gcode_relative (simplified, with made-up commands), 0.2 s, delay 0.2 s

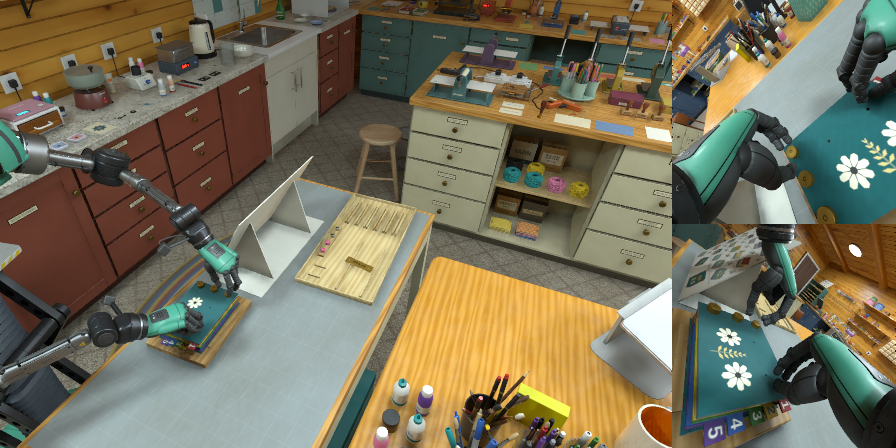R 517 75 81, 32 28 -91, 66 62 42, 2, tips 16 39 124, 23 56 126, 6 56 126, -10 40 66, -21 39 60. L 550 219 95, 1 2 -100, -94 34 0, 26, tips 15 -26 124, 24 -68 125, 6 -67 125, -10 -40 59, -21 -40 54. Base. Camera 988 -568 977, -12 78 -61, 99 17 1

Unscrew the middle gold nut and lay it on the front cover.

T1 G91 G1 X0.0 Y0.0 Z0.0 A0.0 B0.0 C0.0 S15.1
T2 G91 G1 X-9.1 Y1.5 Z-0.2 A0.0 B0.1 C-1.5 S28.5
T2 M100 (ring) 0.1 0.3 1.0
T2 M100 (little) -0.1 0.5 1.3
